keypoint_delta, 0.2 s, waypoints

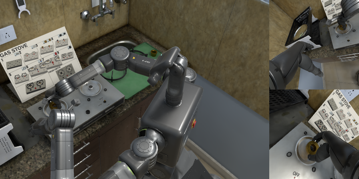R -350 1110 919, 1 100 0, -75 1 66, 52, tips 15 12 124, 24 79 125, 6 79 125, -10 42 56, -22 42 51. L -282 928 606, 0 100 0, 89 0 -45, 96, tips 15 12 123, 21 -106 124, 4 -106 125, -13 -107 122, -28 -104 102. Base. Camera 2039, 4 72 69, 100 -6 0

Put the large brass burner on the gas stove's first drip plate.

R500504499489500510511500491t501518498i499491499m500491498r500500500l500500500 B500500500
